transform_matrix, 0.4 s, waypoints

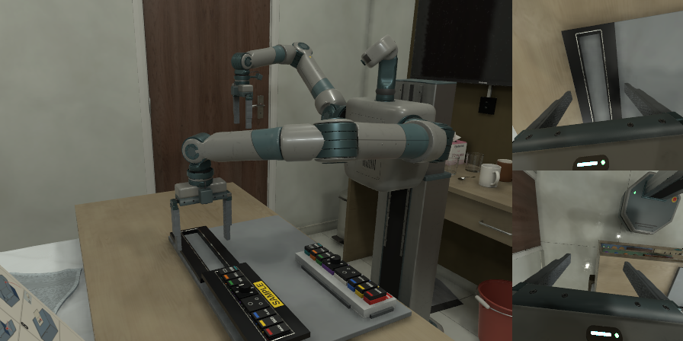R 384 -502 255, 0 0 -100, 0 100 0, 128. L 750 122 54, -1 -1 -100, -100 -4 1, 128. Base. Camera 1018 1086 545, -39 -88 -28, -92 40 1
right matrix: -1.000 0.000 -0.002 0.384 0.000 1.000 0.002 -0.502 0.002 0.002 -1.000 0.255; gripper: 0.128
left matrix: 0.045 -0.999 -0.010 0.750 -0.999 -0.045 -0.008 0.122 0.008 0.011 -1.000 0.054; gripper: 0.128
base: 0.000 0.000 0.000

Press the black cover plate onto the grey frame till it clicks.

right matrix: -1.000 0.000 -0.001 0.383 0.000 1.000 0.002 -0.502 0.001 0.002 -1.000 0.255
left matrix: 0.050 -0.999 -0.001 0.750 -0.999 -0.050 -0.007 0.123 0.007 0.002 -1.000 0.050
